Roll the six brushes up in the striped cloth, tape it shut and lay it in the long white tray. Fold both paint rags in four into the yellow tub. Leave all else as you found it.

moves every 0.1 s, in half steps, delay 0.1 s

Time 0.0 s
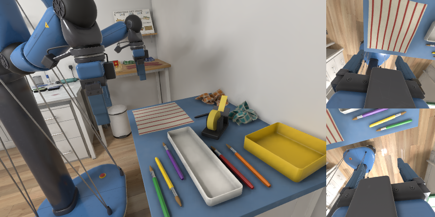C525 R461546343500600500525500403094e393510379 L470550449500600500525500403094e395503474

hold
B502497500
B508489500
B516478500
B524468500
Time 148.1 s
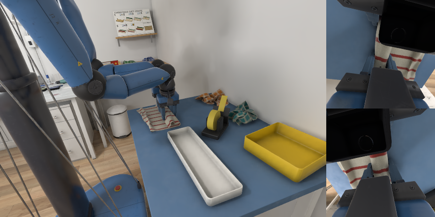C525 R499600430496599514596500528044e444532368 L493600452503599486404499472035e411535456

R500478500 L500478500
R500474500 L500474498
R500472498498500500500 L498470498502500500500
R498468498 L496468501502500502500
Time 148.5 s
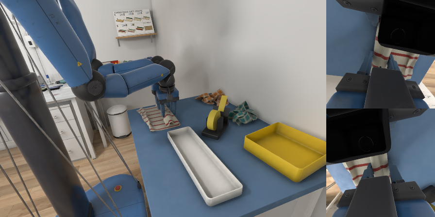C525 R499595430496599514596500528044e444533367 L493595452504599486404500472044e411535456

R493464495498500498500 L490466502502500502500
R485466489496500499500 L484466503504500501500
R478476484494500499497 L474476501507500503497
R472490481491500498500 L467488500509500502500
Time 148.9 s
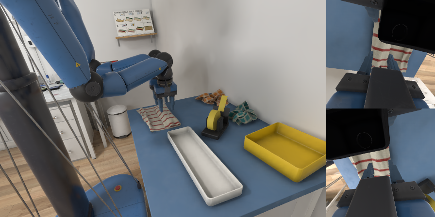C525 R497587429497599511596500528044e442533367 L490587453503599489404500471044e409535456

R465500481491500498500 L459498500509500502495
R459504478491500498500 L451502500509500502500
R450506475491500498500 L442506497509500502500
R443508473491500498495 L436510495509500502500
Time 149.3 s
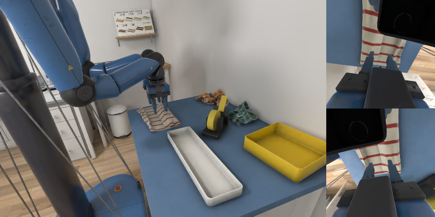C525 R489587424499600504596500528041e437534363 L480587452501600496404500471039e402536455

R452508477494500499500 L448510494507500503500
R477504488 L477504499
R497502496498500500500 L498500500500500500497
hold
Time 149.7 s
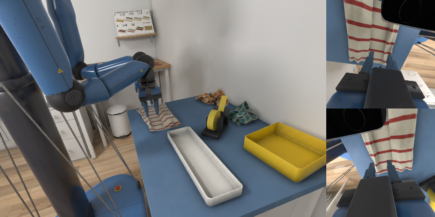C525 R481589420500600501596500528036e431535357 L471588452500600500404500471039e392536456

R502500502
hold
hold
hold
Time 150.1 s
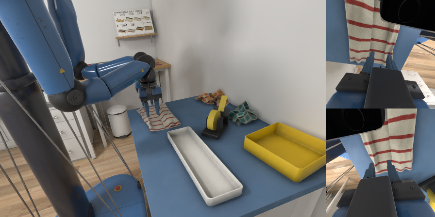C525 R481589420500600500596500528036e432535358 L472589452500600500404500471036e392536456

hold
L500500500
hold
hold
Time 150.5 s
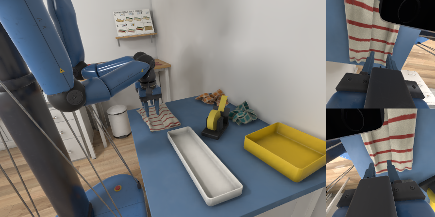C525 R481589420500600500596500528036e432535358 L472589452500600500404500471036e392536456

R489508498 L487508497
R479518496500500500497 L476518495
R476520495 L476520493
R481518496 L480520494
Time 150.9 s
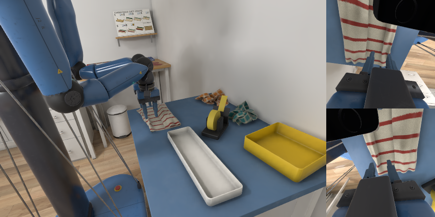C525 R478591420500600500596500528036e430536356 L469591451500600500404500471036e390535456

R487520497 L485520497
R493522497 L492520500
R496520499 L496520499
R498518498 L498520498
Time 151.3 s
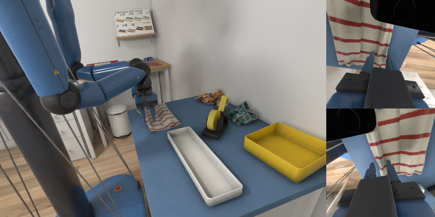C525 R476596419500600500596500528033e429536354 L466596450500600500404500471036e387535456

R498520500 L498518498
R498518500 L498518500
R500510500
L500502500
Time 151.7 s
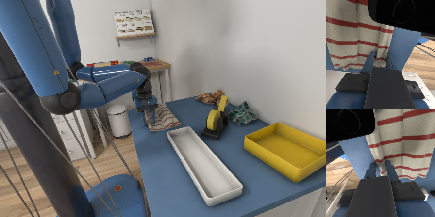C525 R475600419500600500596500528033e429536354 L465600450500600500404500471036e386535456

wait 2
L500500500
L500502500
L500504500
L500504500
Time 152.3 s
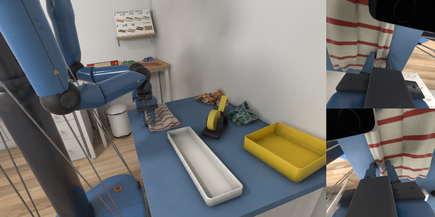C525 R475600419500600500596500528033e429536354 L466600450500600500404500471036e386535456

R500498500500500500495 L502502500500500500492
R502500502 L502504502
R504500501500500500489 L504504501500500500490
R506500501 L504502501
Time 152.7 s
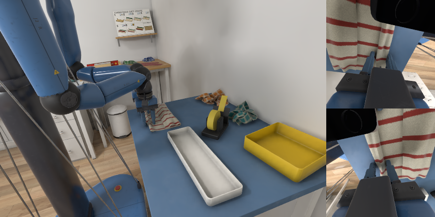C525 R476600419500600500596500528033e429536354 L466601450500600500404500471036e387535456

R507500503500500500489 L507504503500500500490
R505500503 L507504503500500500490
R504500501500500500494 L504502501500500500490
R504500501 L504504501
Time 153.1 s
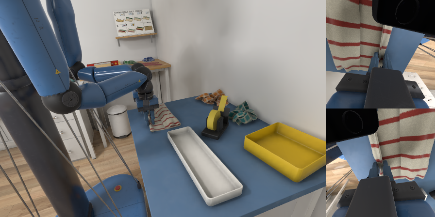C525 R477600419500600500596500528011e429536355 L467601450500600500404500471011e388535456

R504500501500500500496 L505504503500500500497
R506502501 L505504503
R506502501500500500495 L505504503500500500495
R504502501 L505504503
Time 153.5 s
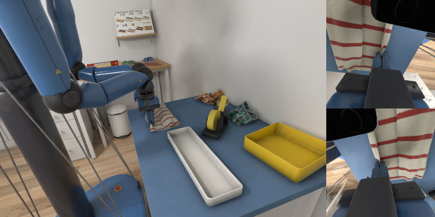C525 R478600419500600500596500528002e430536356 L468601451500600500404500471003e389535456

R504502501 L504504501
R502502502
hold
hold
hold
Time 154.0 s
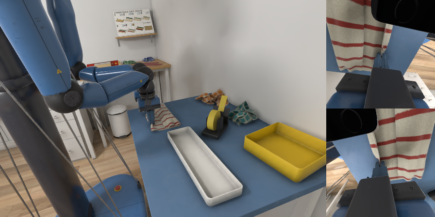C525 R478600420500600500596500528002e430535356 L469601451500600500404500471002e390535456

hold
R502498500 L502498502
R504492499 L504492501
R504486499 L506486501
R504482499 L507482503
R504482501498500500500 L509480502
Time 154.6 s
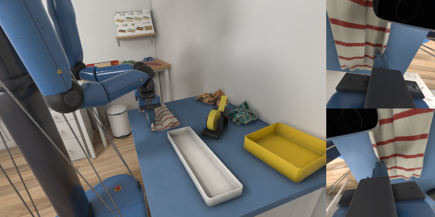C525 R479599420500600500596500528002e430536356 L469599451500600500404500471002e390535456

R506480501498500502500 L509478502500500502500
R511478502499500504500 L509478504499500506500
R513476503497500505500 L511478504499500506500
R515478503497500505500 L515478503499500504500
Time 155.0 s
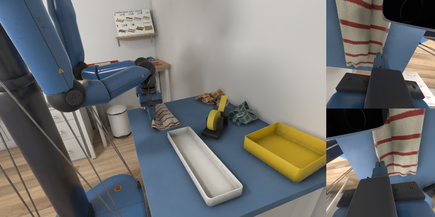C525 R481594420498600500596502528002e432535358 L471594452498600499404498471002e393536455

R517480503499500506500 L515478505499500504500
R517480503497500507500 L515480505497500507500
R517482505497500507500 L517482505498500509500
R520484506497500507500 L520486506500500508500
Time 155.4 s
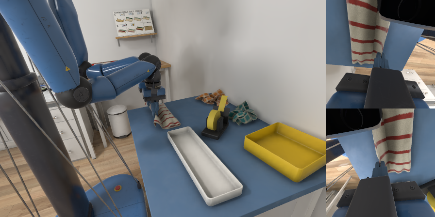C525 R484589421493600498596507528002e436535362 L475590453494600498404493471002e399536455

R522488506498500509500 L522488506498500509500
R521492504498500509500 L522490506498500509500
R521494504498500509500 L521494504498500509500
R522498506496500509500 L521498504498500509500
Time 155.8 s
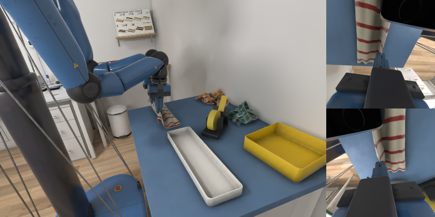C525 R489587422486599496595514528002e443533368 L480587454486599496405486472002e410535455

R524498505496500511500 L522500506498500511500
R524500505498500511500 L522500508496500511500
R524500505498500511500 L524500507496500511500
R522500506496500511500 L524500505498500511500
